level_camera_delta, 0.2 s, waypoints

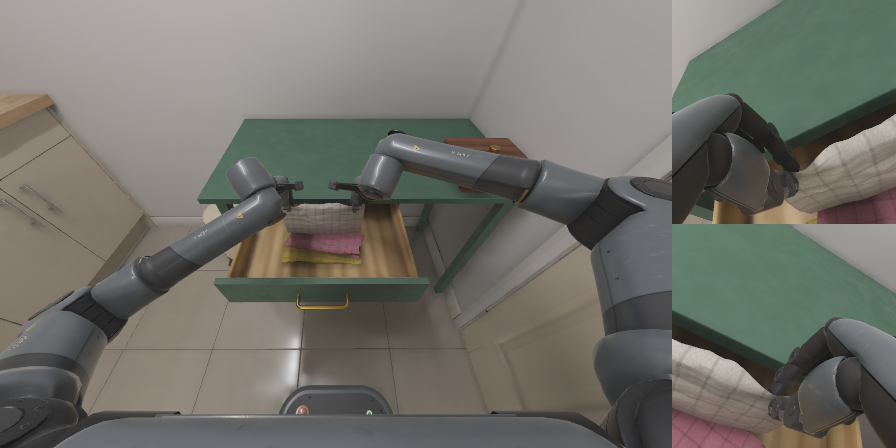R 57 463 475, -13 99 4, 12 -3 99, 0, tips 17 40 123, 24 54 124, 6 45 64, -14 43 57. L -141 463 477, 13 99 5, 12 4 -99, 0, tips 16 -40 123, 24 -54 124, 6 -45 63, -14 -43 56. Base. Head 0 49. Camera 1284, 0 75 66, 100 0 0

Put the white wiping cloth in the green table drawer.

R500508496499500501500t501505499i500495498m500500500r500500500 L500509496499500500500t503489496i499511495m500500500r500500500 B500500500 E500500
